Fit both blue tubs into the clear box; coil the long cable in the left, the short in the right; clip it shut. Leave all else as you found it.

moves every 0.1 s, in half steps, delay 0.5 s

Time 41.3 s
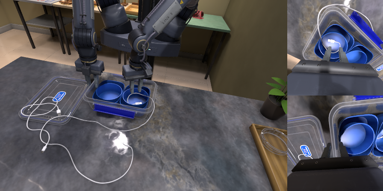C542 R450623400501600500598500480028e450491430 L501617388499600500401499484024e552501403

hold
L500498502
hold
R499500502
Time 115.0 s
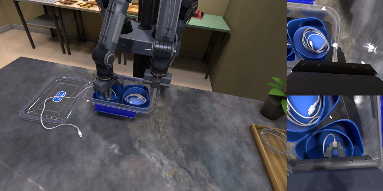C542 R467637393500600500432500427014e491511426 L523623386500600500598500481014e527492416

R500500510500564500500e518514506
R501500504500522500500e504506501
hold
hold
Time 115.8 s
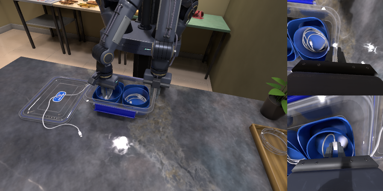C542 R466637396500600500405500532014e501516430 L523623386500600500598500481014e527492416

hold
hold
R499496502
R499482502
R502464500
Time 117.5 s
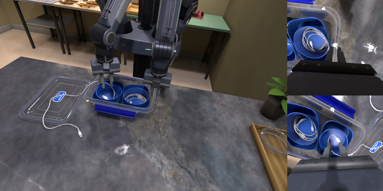C542 R469616392500600500414500449024e495498437 L523623386499600500598500481014e527492416

R499500502500386500500
R500500502500386500500
R500498500500388500500
R500498502500386500500
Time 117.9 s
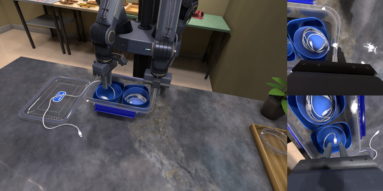C542 R469616392500600500482500402024e485493435 L523623386499600500598500481014e527491416

R500498502500384500500
R500498502500386502500
R498498500500388500500e464500494
R499500502500386500500
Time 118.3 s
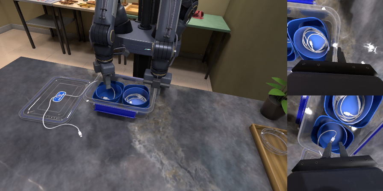C542 R469616393500600500561500421024e474490434 L523623386499600500598501481014e528491416

R499500502500386500500
R500498502500388500500
R500498502500386500500
R500498502498386500500
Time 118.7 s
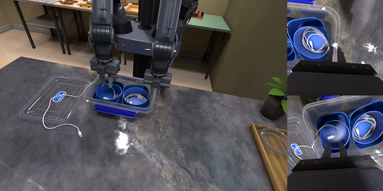C542 R469615392500600500600500494024e465489432 L523623386499600500598501481014e528491416

R500500502498384500500
R500500502500386502500
R499498502500386502500
R500498502500388500500
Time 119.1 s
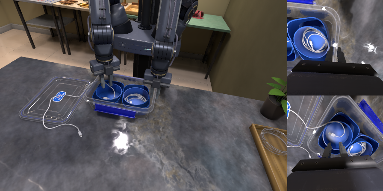C542 R469616392500600500572500570024e455490431 L523623386499600500598501481014e528491416

R500504502500386500500
R501510504500388500500
R501514514500388500500
R503514522500396500500
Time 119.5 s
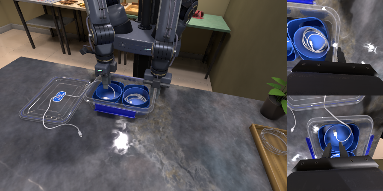C542 R469616392499600500495500600024e445492430 L523623386499600500598501481014e528491416

R504508518500432500500
hold
hold
hold
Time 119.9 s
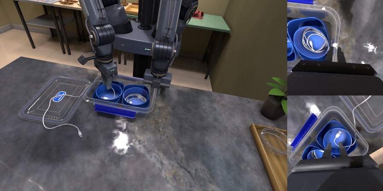C542 R469617393500600500422500562024e436496429 L523623386499600500598501481014e528491416

R497518515500500500496
R496538528
R497558523
R500566510
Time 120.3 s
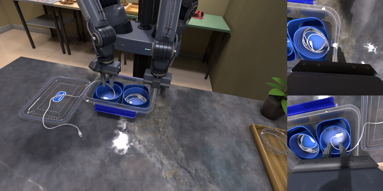C542 R469619395500600500404500526024e434498429 L523623386499600500598501481014e528491416

R501566506
R502556508
R501532506
hold
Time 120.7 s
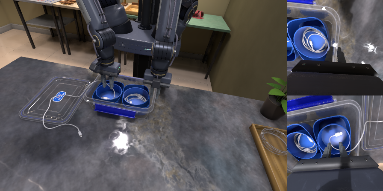C542 R469624399500600500403500526024e436501426 L523623386499600500598500481014e528492416

hold
hold
R500500500500500500530
R501502496500508500500
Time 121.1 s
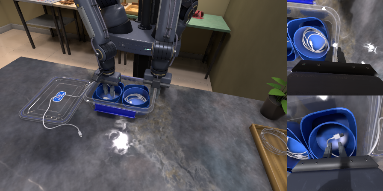C542 R469637400500600500404500526020e440509421 L523623386499600500598501481014e528491416

R502500491500550500500
R499500488500596500500
R501500487498618500500e547488497
R502500491500620500500e551490498
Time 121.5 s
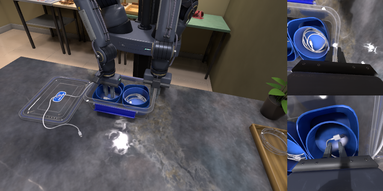C542 R469638400500600500404500526020e440509420 L523623386499600500598501481014e528491416

R502500491500620500500e545492500
R500500492500618500500e541494501
R501500494498620500500e541496501
R501500498498620500500
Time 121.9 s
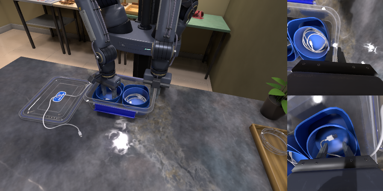C542 R469638398500600500426500568051e446508420 L523623386499600500598501481014e528491416

R502500501500620498500
R500500502500622498500
R500500502500620500500
R502500501500618500500
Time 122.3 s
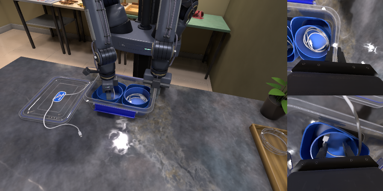C542 R469638396500600500506500600050e455506420 L523623386499600500598501481014e528491416

R502500501500620500500
R500500502500620500500
R500500502498618500500
R500500502500620500500e549506507
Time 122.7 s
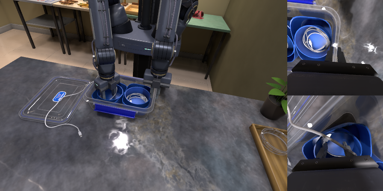C542 R469638395500600500582500557050e463505421 L523623386499600500598501481014e528491416

R500500502500620500500
R500500500498622500500
R500500502498618500500
R500500502500620498500
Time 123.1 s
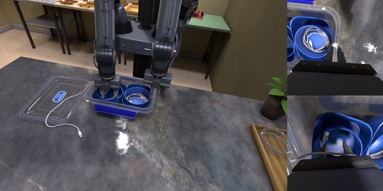C542 R469638395500600500596500472050e472505422 L523623386499600500598501481014e528491416

R500500502500622498500
R500500502500622500500
R500500502500620500500
R500500502498620500500
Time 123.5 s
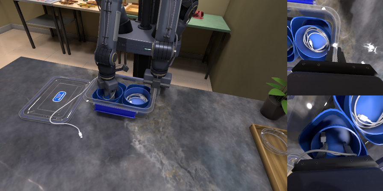C542 R469638395499600500539500408050e482507424 L523623386499600500598501481014e527491416

R499496502498622500500
R500492502500622500500
R500488502500622498500e543522519
R500486500498610500500
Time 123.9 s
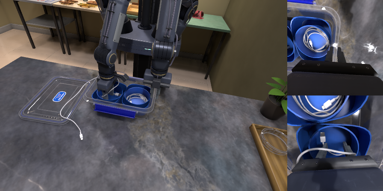C542 R469638395500600500453500412050e492511427 L523623386499600500598501481014e527491416

R499490502500572500500
R499496502500528500500
hold
hold
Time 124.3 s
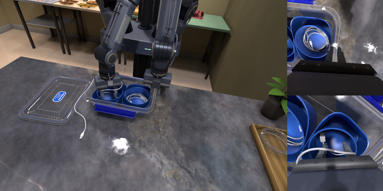C542 R469637395500600500402500482050e501515430 L523623386499600500598501481014e528491416

hold
hold
hold
hold
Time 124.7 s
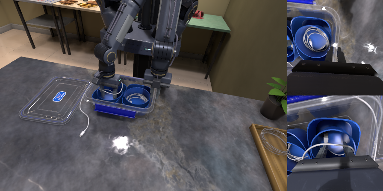C542 R469636395500600500403500526050e504516432 L523623386499600500598501481014e528491416

R500498502500500500470
hold
hold
hold
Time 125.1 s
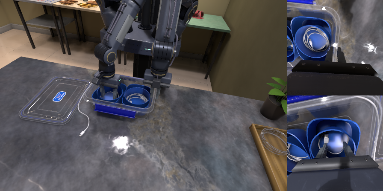C542 R469636395500600500403500525050e504516432 L523623386499600500598501481014e528491416

hold
hold
hold
hold
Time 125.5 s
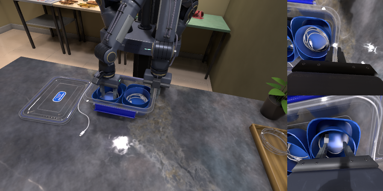C542 R469635395500600500403500525045e504516432 L523623386499600500598501481014e528491416

R500498502
R503488497
R508474490
R507452488
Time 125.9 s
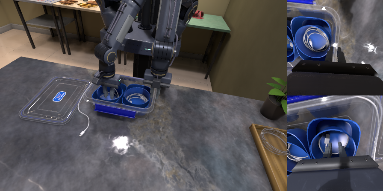C542 R469635395500600500403500525020e504516432 L523623386499600500598501481014e528491416

R504432491500496500500
R499430496500460500500e482442521
R498440500500412500500e462434513
R499454502500386500500e450436506
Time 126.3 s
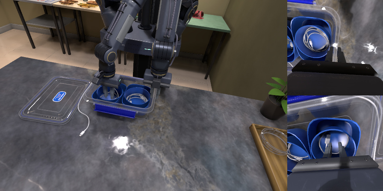C542 R470634395500600500403500525020e505515433 L523623386499600500598501481014e528491416

R500470502500380500500
R500486502500380500500
R499494502500378500500
R499498502500378500500
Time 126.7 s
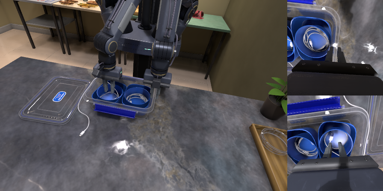C542 R471621393500600500400500505020e501504437 L523623386499600500598501481014e527492416

R500500502500380500500
R500500502500380500500
R500498500500382500500
R500498500500380500500
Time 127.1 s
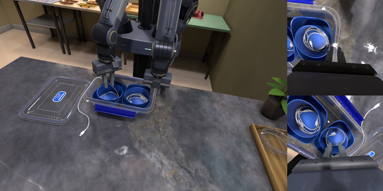C542 R471616393500600500434500425020e490494437 L523623386499600500598501481014e527491416

R500498502500380500500
R499498502500380500500
R499498502500382500500
R499500502499380502500
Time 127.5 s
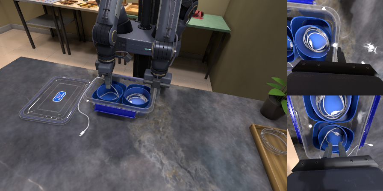C542 R470616393500600500517500402020e479491434 L523623386499600500598501481014e528491416

R500500502498382500500
R500498502500378500500
R499498502500380502500
R500498502500378502500e462508495
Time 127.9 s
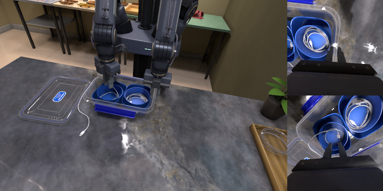C542 R470616393500600500588500452020e468489433 L523623386499600500598501481014e528491416

R500498502500378500500
R500498502500380500500
R499500502500378500500e459512491
R500500502500382502500
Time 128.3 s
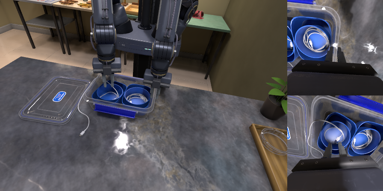C542 R470615393500600499593500537020e458489431 L523623386499600500598501481014e528491416

R500500502500382502500
R500504502500380500500
R499508502500380500500
R500512508500380500500
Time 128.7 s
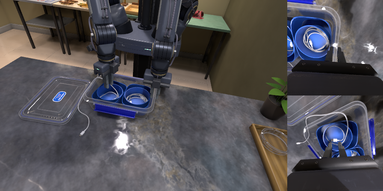C542 R470615393500600500528500596020e449491431 L523623386499600500598501481014e528491416

R503512514500384500500
R503508512500422500500
R501502506500470500500
R500500502500494500500
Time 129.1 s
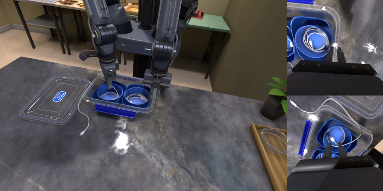C542 R470616393500600500443500582020e440495429 L523623386499600500598501481014e528491416

hold
R500500502
R489516507
R475538514
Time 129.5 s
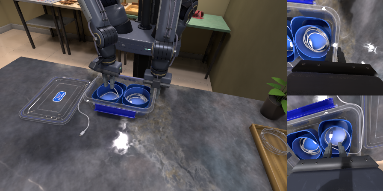C542 R471618395500600500404500527020e435499428 L523623386499600500598501481014e528491416

R473556515
R482564510
R499562506
R513556503
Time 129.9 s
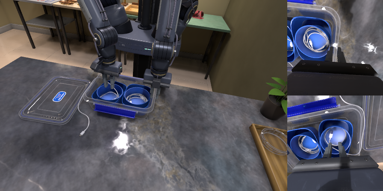C542 R470620395500600500404500527020e434499427 L523623386499600500598501481014e527491416

R515536503
R507512503
hold
hold
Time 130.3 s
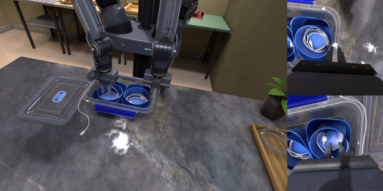C542 R466633397500600500404500527020e435507423 L523623386499600500598501481014e528491416

R502500500500500500540
R506502499500508500540
R508502498498550500540
R508500498498594500540
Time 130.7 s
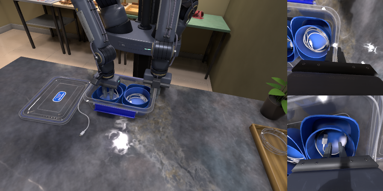C542 R468638397500600500404500527020e438510420 L523623386499600500598501481014e528491416

R510500498500614498535
R508500498500622498500
R506500499500622500500
R508500500500620500500
R506500501500618500500
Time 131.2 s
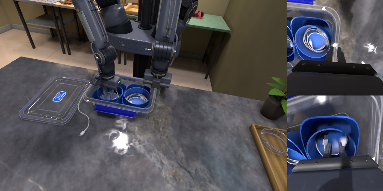C542 R469638397499600500413500549035e443509420 L523623386499600500598501481014e527491416

R504500501500620498500
R500500500498622500500
R500500502498624500500
R502500501500620498500e546498506
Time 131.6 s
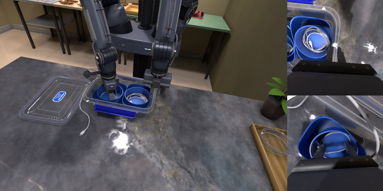C542 R470638396500600500484500599063e453507420 L523623386499600500598500481014e527491416

R500500502500620498500
R500500500500622500500
R499500504500620500500
R499500502500618500500
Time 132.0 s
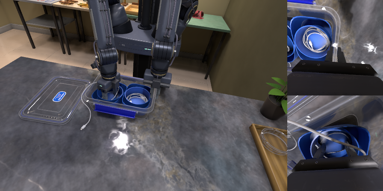C542 R471638396499600500567500574063e462505421 L523623386499600500598500481014e527491416

R500500502500620500500
R500500502500618500500
R500500502500620500500
R500500502500620500500
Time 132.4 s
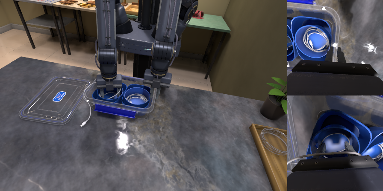C542 R471638396500600500600500494063e472505422 L523623386499600500598501481014e527491416

R499500502500618500500
R499500502500620500500
R499500502498620500500
R499500502500620500500
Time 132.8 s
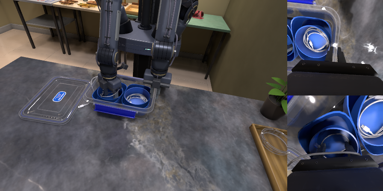C542 R471638396500600500558500418063e481507424 L523623386499600500598501481014e527491416

R502500501500622500500
R502496501500622500500
R501492504498618500500
R500488502498620500500
